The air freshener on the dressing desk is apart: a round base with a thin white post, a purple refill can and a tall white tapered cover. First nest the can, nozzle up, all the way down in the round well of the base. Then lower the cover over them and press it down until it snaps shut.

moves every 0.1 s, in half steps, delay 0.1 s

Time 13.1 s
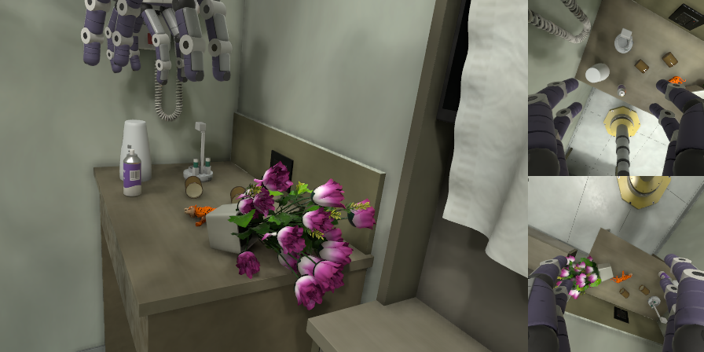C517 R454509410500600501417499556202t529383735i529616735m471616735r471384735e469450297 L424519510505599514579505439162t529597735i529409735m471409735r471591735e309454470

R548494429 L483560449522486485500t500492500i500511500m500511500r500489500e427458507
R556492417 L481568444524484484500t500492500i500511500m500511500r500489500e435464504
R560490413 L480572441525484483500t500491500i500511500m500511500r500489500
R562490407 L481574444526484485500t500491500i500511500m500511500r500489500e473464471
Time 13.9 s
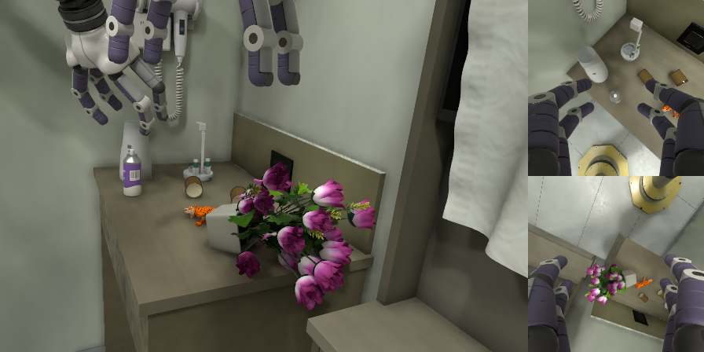C517 R478505376499600502417498556202t529383735i529616735m471616735r471384735e478460265 L418547490517582554593505463110t529573735i529438735m471438735r471562735e293438464

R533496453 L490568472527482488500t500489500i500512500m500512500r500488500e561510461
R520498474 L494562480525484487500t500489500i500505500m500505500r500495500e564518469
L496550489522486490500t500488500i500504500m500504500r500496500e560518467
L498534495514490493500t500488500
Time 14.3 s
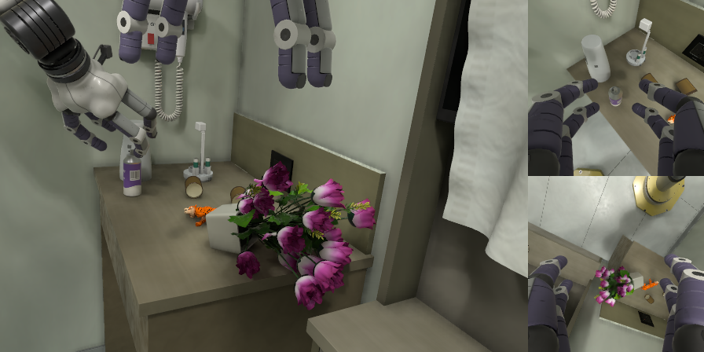C517 R484505367499600501417498556202t529383735i529616735m471616735r471384735e479464257 L416560486518568571597500476084t529559735i529449735m471449735r471551735e304439456

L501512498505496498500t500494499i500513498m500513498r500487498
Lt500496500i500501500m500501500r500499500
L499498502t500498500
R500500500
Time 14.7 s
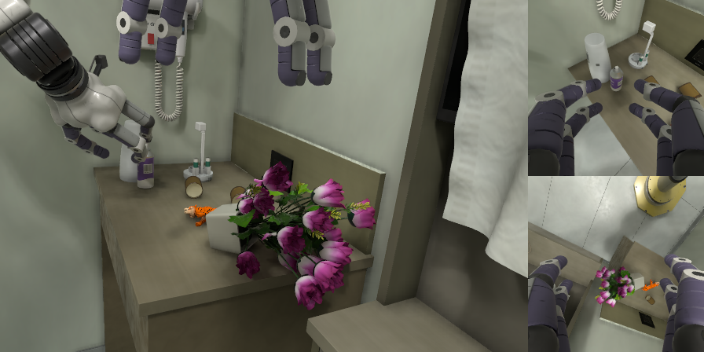C517 R484505367500600500417500556202t529383735i529616735m471616735r471384735e479463257 L416563486517564575598499479069t529550735i529455734m471455734r471545734e310441452

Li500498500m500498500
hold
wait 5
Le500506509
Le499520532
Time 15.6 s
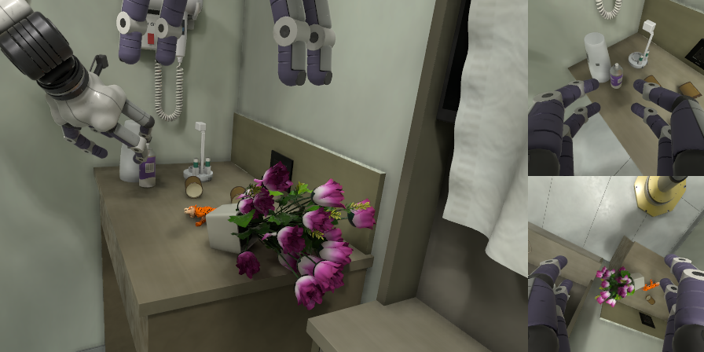C517 R484505367500600500417500556202t529383735i529616735m471616735r471384735e479463257 L416563486516564575598500479072t529549735i529452735m471452735r471548735e310441452

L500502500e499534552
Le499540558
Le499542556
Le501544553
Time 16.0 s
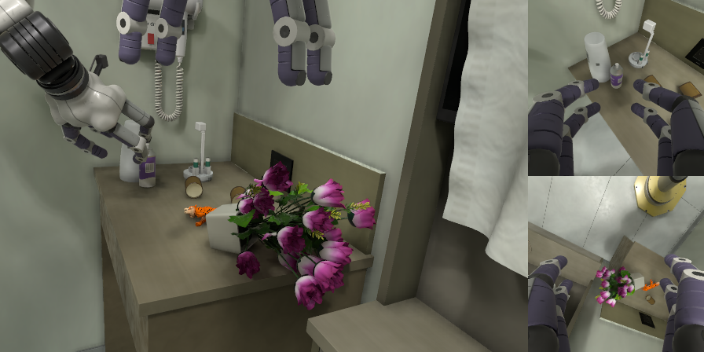C517 R484505367500600500417500556202t529383735i529616735m471616735r471384735e479463257 L416563486516565574598500479072t529549735i529452735m471452735r471548735e309447462

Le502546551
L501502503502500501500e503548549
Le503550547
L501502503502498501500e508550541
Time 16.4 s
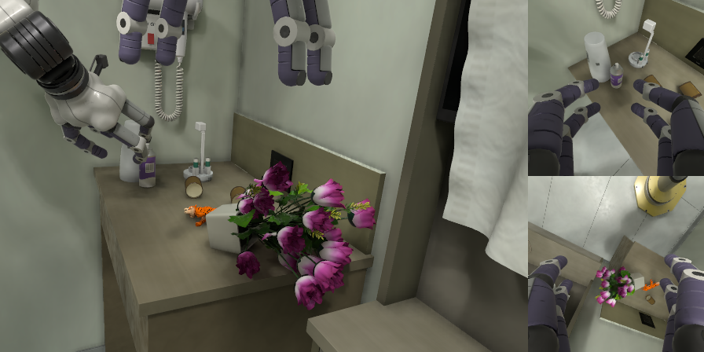C517 R484505367500600500417500556202t529383735i529616735m471616735r471384735e479463257 L416563486516565574598500479072t529549735i529451735m471451735r471548735e309456473

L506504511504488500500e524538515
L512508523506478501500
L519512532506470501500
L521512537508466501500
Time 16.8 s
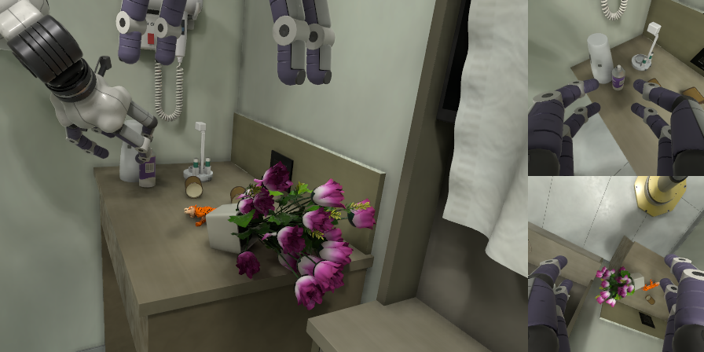C517 R484505367500600500417500556202t529383735i529616735m471616735r471384735e479463257 L416563488510563577599500487072t529549735i529451735m471451735r471548735e313464477

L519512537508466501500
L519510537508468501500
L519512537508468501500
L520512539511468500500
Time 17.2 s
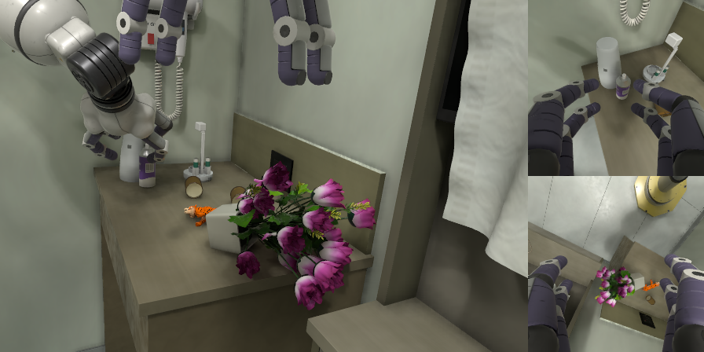C517 R484505367500600500417500556202t529383735i529616735m471616735r471384735e479463258 L420566497489561579599502513072t529549735i529451735m471451735r471548735e326472470

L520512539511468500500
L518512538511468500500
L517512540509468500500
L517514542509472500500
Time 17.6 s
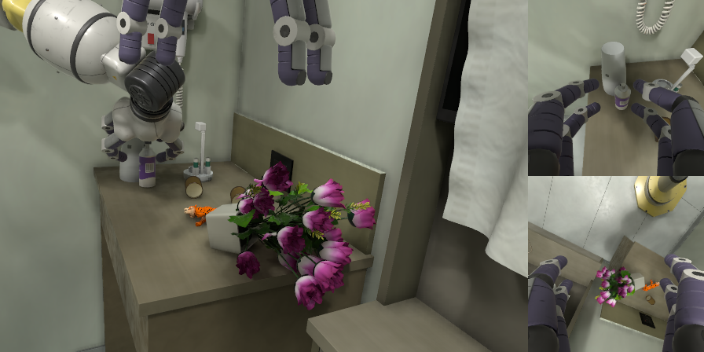C517 R484505367500600500417500556202t529383735i529616735m471616735r471384735e479463258 L422568504470557576594502535072t529549735i529451735m471451735r471548735e340485463

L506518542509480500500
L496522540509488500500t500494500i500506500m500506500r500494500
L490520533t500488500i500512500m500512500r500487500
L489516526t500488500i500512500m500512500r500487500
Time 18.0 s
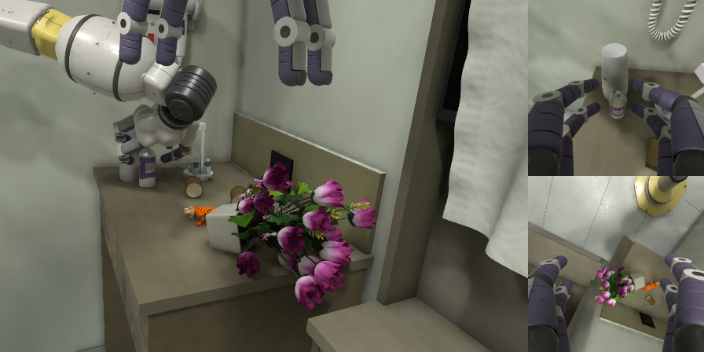C517 R484505367500600500417500556202t529383735i529616735m471616735r471384735e479463257 L423572513453554570583501555069t529547735i529453735m471453735r471547735e348497459

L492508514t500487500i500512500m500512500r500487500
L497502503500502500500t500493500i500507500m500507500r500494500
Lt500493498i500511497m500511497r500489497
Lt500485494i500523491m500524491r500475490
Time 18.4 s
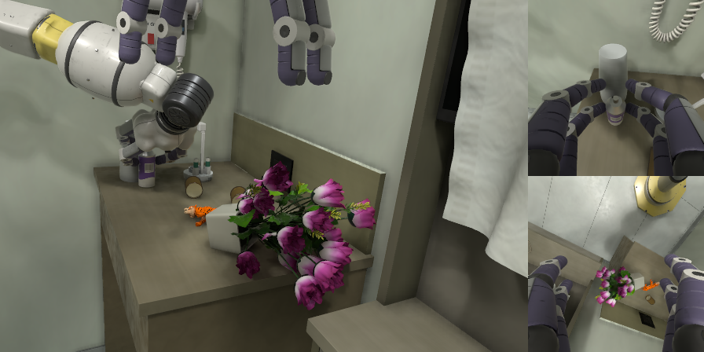C517 R484505367500600500417500556202t529383735i529616735m471616735r471384735e479463257 L421574517454553571584500554038t529531735i529467735m471466735r471533735e347498461

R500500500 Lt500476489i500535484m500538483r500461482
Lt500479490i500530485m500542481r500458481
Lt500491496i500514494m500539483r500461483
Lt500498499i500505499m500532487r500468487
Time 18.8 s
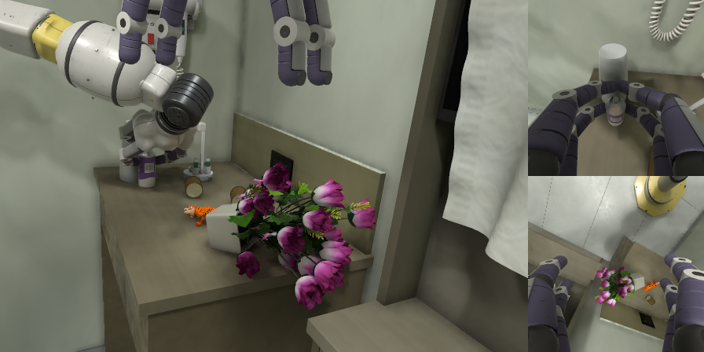C517 R484505367500600500417500556202t529383735i529616735m471616735r471384735e479463257 L421574517454553571584500554000t529513727i529493724m471468734r471531733e347498461

Lt500504501i500496502m500524491r500475491
Lt500509503i500489505m500516495r500483495
L502498501t500513505i500482507m500508498r500492498
L504484500502502501500t500503502i500496502m500519494r500481494
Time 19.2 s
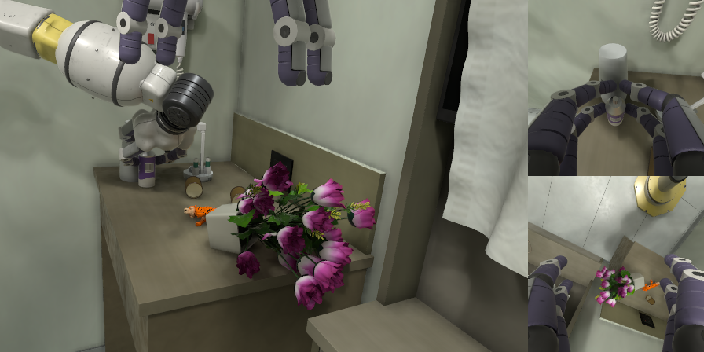C517 R484505367500600500417500556202t529383735i529616735m471616735r471384735e479463257 L421574517454553571584500554009t529520730i529486728m471468734r471531734e347498461

L507470499504506502500t500487495i500516492m500534487r500467486
L514452504507508505500t500480491i500527487m500541482r500459482
L519442511508510508500i500520490
L525434522508510508500t500496498i500507497m500536485r500464485
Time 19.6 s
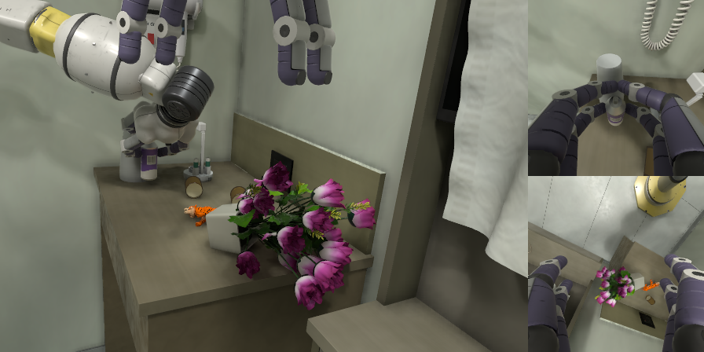C517 R484505367500600500417500556202t529383735i529616735m471616735r471384735e479463257 L424566518456549575586501551000t529513727i529493724m471468734r471531734e347495459

L528432530508512508500t500501501i500499501m500528490r500472490
L532434542509514508500t500507502i500492503m500520493r500480493e506500492
L537434551511516509500t500512504i500484506m500512496r500488496e506506496
L539442556511516509500t500509503i500487505e507520503
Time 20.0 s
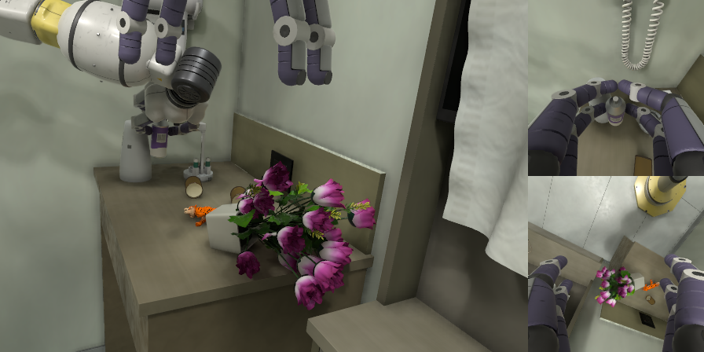C517 R484505367500600500417500556202t529383735i529616735m471616735r471384735e479463257 L429553524458544580589504544000t529516728i529491726m471468734r471531734e349493455

L541448561510518511500t500495499i500505498m500526491r500474491e507530509
L543462567510518511500t500481492i500525488m500540483r500460483e505534509
L544472569511520509500t500482492i500525488m500541482r500459482e505530509
L547488568509522508500t500491496i500514494m500540483e503534512
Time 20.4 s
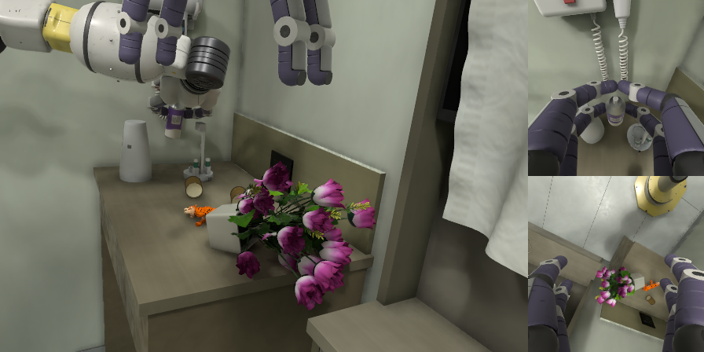C517 R484505367500600500417500556202t529383735i529616735m471616735r471384735e479463257 L439541539464536586593510534000t529513727i529493724m471468734r471531734e351500455

L547508568505524509500t500498499i500504499m500533487r500467487
L543528560501524507500t500503501i500497502m500526491r500474491
L539538545498522504500t500508503i500489504m500518494r500482494
L531538529496518500500t500513504i500482506m500509497r500490497
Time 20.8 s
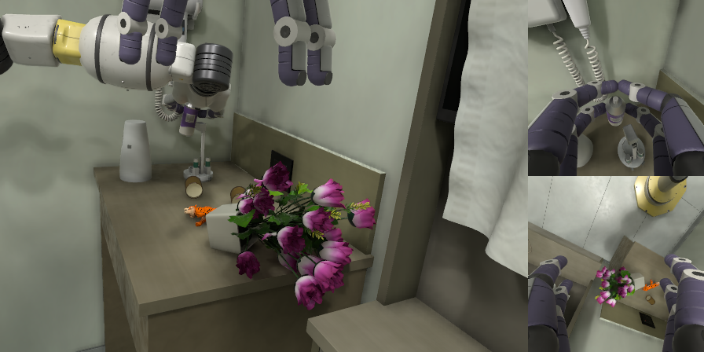C517 R484505367500600500417500556202t529383735i529616735m471616735r471384735e479463257 L448543552474535590596516522000t529516728i529491726m471468734r471531734e354509454

L521528516496512498500t500503501i500496501m500520493r500480493
L511516505496508498500t500488495i500516493m500534486r500466486
Lt500480492i500526488m500541482r500459482
Lt500486494i500519491r500459482
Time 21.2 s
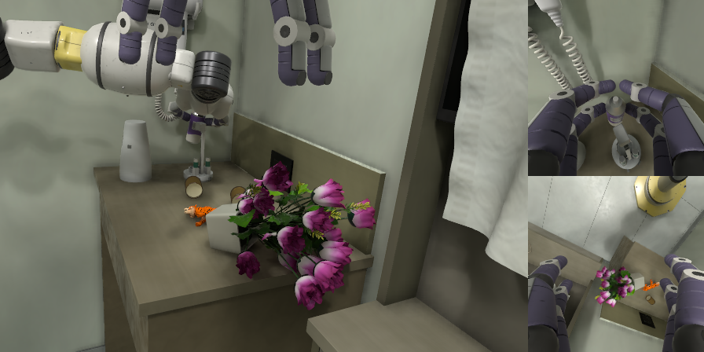C517 R484505367500600500417500556202t529383735i529616735m471616735r471384735e479463257 L452548555480537591597517515000t529515727i529492725m471468733r471531733e353511456

Lt500494498i500509496m500538485r500462484
Lt500501500i500501500m500530489r500470488
Lt500506502i500494503m500523493r500477492
Lt500511504i500486506m500515496r500485496
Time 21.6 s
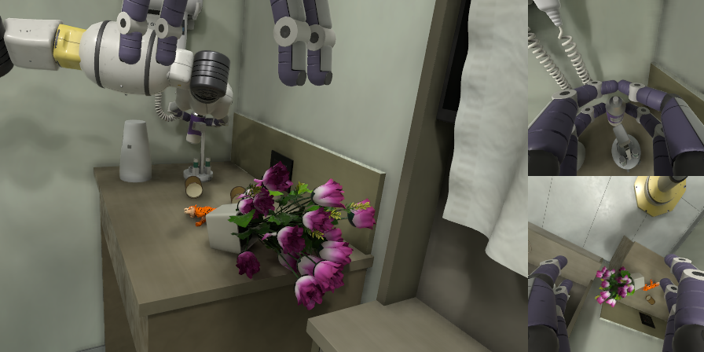C517 R484505367500600500417500556202t529383735i529616735m471616735r471384735e479463257 L452548555480537591598516514000t529515727i529492725m471468733r471531734e352510458

L500500500t500514505i500480507m500506498r500494498
Lt500504501i500493502m500515495r500485495
Lt500488495i500516493m500531488r500469488
Lt500477491i500531486m500542482r500458482
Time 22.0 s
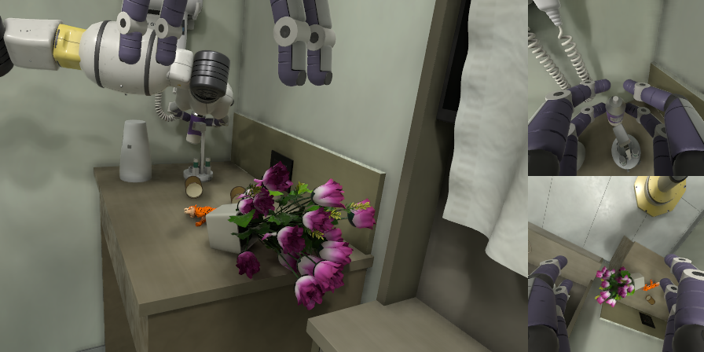C517 R484505367500600500417500556202t529383735i529616735m471616735r471384735e479463257 L452549555480538591598516514022t529525731i529478730m471468734r471531734e352510458

Lt500483493
Lt500493497i500510495m500539484r500461483
Lt500499500i500502500m500531489r500469488
Lt500505502i500494503m500523492r500476492
Lt500510504i500487505m500515496r500484495
L504506502498502499500t500514505i500481507m500507498r500493498
